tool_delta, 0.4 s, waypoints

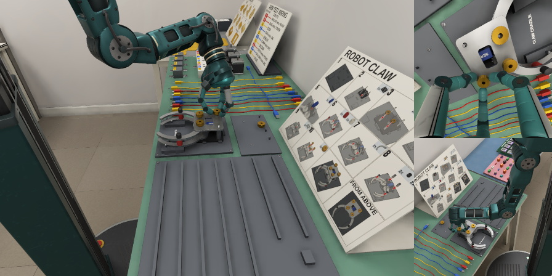R 26 381 682, -1 100 0, -60 0 80, 28, tips 0 -22 152, 19 11 151, -20 12 152. Base. Camera 446, -1 58 81, 100 2 0

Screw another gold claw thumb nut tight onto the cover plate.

R501500499501500396499t500501501i500500502m501499501 B500500500
